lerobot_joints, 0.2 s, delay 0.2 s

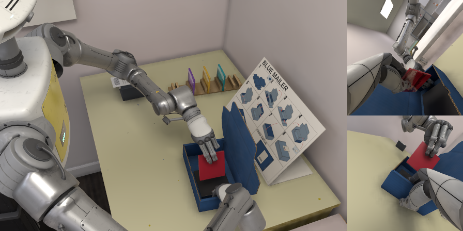R joints 48 47 -63 87 114 -50 -71, 590 -129 22, -2 24 -97, -8 97 24, 16, tips 16 35 134, 25 67 136, 6 67 135, -11 67 131. L joints 33 39 -54 117 48 -29 -16, 576 -25 154, 38 -43 -82, -8 87 -50, 3, tips 17 -40 134, 26 -59 135, 8 -58 136, -11 -46 60. Torso joints 795. Base. Camera 328 -710 1074, 12 70 -71, 99 -16 1
{"right_j1.pos": 47.8, "right_j2.pos": 46.8, "right_j3.pos": -63.0, "right_j4.pos": 87.2, "right_j5.pos": 114.1, "right_j6.pos": -49.5, "right_j7.pos": -70.5, "right_grip.pos": 15, "right_thumb_x.pos": 15.9, "right_thumb_y.pos": 34.9, "right_thumb_z.pos": 134.4, "right_index_x.pos": 24.6, "right_index_y.pos": 66.6, "right_index_z.pos": 135.7, "right_middle_x.pos": 6.2, "right_middle_y.pos": 66.8, "right_middle_z.pos": 135.0, "right_ring_x.pos": -10.9, "right_ring_y.pos": 67.0, "right_ring_z.pos": 131.3, "left_j1.pos": 33.4, "left_j2.pos": 38.8, "left_j3.pos": -53.9, "left_j4.pos": 117.0, "left_j5.pos": 48.0, "left_j6.pos": -29.5, "left_j7.pos": -16.2, "left_grip.pos": 3, "left_thumb_x.pos": 16.7, "left_thumb_y.pos": -39.7, "left_thumb_z.pos": 134.2, "left_index_x.pos": 25.8, "left_index_y.pos": -59.2, "left_index_z.pos": 135.3, "left_middle_x.pos": 7.8, "left_middle_y.pos": -58.5, "left_middle_z.pos": 135.8, "left_ring_x.pos": -10.9, "left_ring_y.pos": -46.2, "left_ring_z.pos": 60.5, "t1.pos": 795.2, "forward.pos": 0.0, "left.pos": 0.0, "turn_left.pos": 0.0}

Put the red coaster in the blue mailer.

{"right_j1.pos": 47.7, "right_j2.pos": 46.8, "right_j3.pos": -63.0, "right_j4.pos": 87.3, "right_j5.pos": 114.1, "right_j6.pos": -49.5, "right_j7.pos": -70.6, "right_grip.pos": 14, "right_thumb_x.pos": 15.9, "right_thumb_y.pos": 36.1, "right_thumb_z.pos": 134.0, "right_index_x.pos": 24.6, "right_index_y.pos": 66.5, "right_index_z.pos": 135.7, "right_middle_x.pos": 6.2, "right_middle_y.pos": 67.0, "right_middle_z.pos": 135.1, "right_ring_x.pos": -10.9, "right_ring_y.pos": 66.9, "right_ring_z.pos": 131.3, "left_j1.pos": 34.5, "left_j2.pos": 35.2, "left_j3.pos": -58.1, "left_j4.pos": 108.2, "left_j5.pos": 50.3, "left_j6.pos": -23.7, "left_j7.pos": -21.7, "left_grip.pos": 0, "left_thumb_x.pos": 16.8, "left_thumb_y.pos": -59.7, "left_thumb_z.pos": 126.2, "left_index_x.pos": 23.6, "left_index_y.pos": -49.5, "left_index_z.pos": 131.4, "left_middle_x.pos": 6.1, "left_middle_y.pos": -48.9, "left_middle_z.pos": 130.7, "left_ring_x.pos": -10.9, "left_ring_y.pos": -45.9, "left_ring_z.pos": 60.3, "t1.pos": 795.2, "forward.pos": -0.1, "left.pos": 0.0, "turn_left.pos": 0.0}
